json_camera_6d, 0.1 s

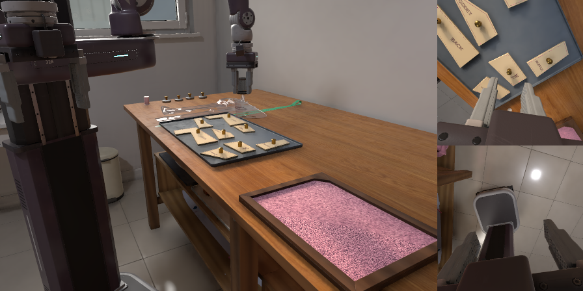R -266 -62 498, 3 94 34, -63 28 -73, 94. L 80 -187 1057, 3 95 32, 94 9 -33, 36. Base. Camera 380, -3 -94 -34
{"right": {"position": [-0.266, -0.062, 0.498], "rotation": [0.779, 0.194, -0.596, -0.627, 0.282, -0.726], "gripper": 0.094}, "left": {"position": [0.080, -0.187, 1.057], "rotation": [0.337, -0.314, 0.888, 0.941, 0.086, -0.327], "gripper": 0.036}, "base": [0.000, 0.000, 0.000]}

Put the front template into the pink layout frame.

{"right": {"position": [-0.266, -0.062, 0.498], "rotation": [0.779, 0.194, -0.597, -0.627, 0.281, -0.727], "gripper": 0.094}, "left": {"position": [0.080, -0.192, 1.118], "rotation": [0.082, -0.337, 0.938, 0.996, 0.001, -0.086], "gripper": 0.036}, "base": [0.000, 0.000, -0.001]}
